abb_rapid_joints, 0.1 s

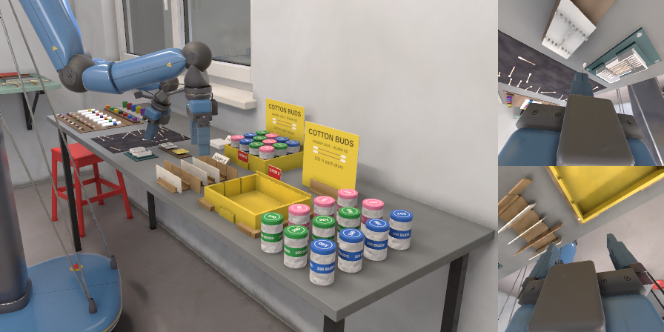R joints 26 16 89 0 -105 -26, 483 -416 162, 0 0 -100, 0 -100 0, 94. L joints -21 11 72 -9 -106 -21, 395 129 48, -31 29 -90, -67 -74 0, 1. Torso joints 736. Base. Camera 275 -1599 511, 26 91 -32, 96 -28 -1
T_ROB_R: MoveAbsJ [26.4,15.8,89.3,0.0,-105.1,-26.4], vmax, fine, tool0;
T_ROB_R: g_MoveTo 94.0;
T_ROB_L: MoveAbsJ [-21.3,10.6,72.0,-9.2,-106.1,-21.2], vmax, fine, tool0;
T_ROB_L: g_MoveTo 0.5;
Set_torso [735.6];
Set_base [0.0,0.0,0.0];

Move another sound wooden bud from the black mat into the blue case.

T_ROB_R: MoveAbsJ [26.4,15.7,89.4,0.0,-105.1,-26.4], vmax, fine, tool0;
T_ROB_L: MoveAbsJ [-29.1,8.7,74.3,-12.1,-105.2,-28.7], vmax, fine, tool0;
T_ROB_L: g_MoveTo 0.0;
Set_base [-0.1,-0.2,0.0];
